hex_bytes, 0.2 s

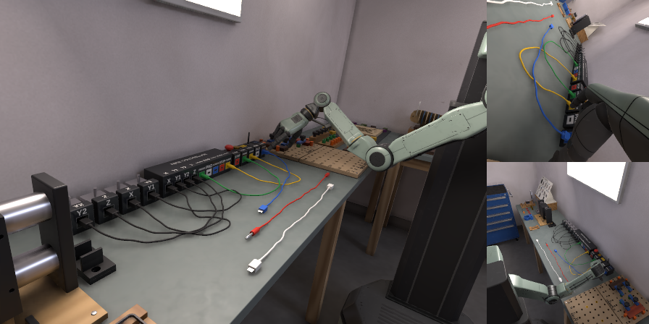R 201 348 1266, -33 89 32, -75 -4 -66, 79, tips 19 -10 148, 19 123 149, 8 53 89, -13 48 79. Base. Camera 425, 3 33 94, 100 -9 0

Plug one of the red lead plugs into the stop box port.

80080080080080080049A800800800800800800800800800800800800800800800
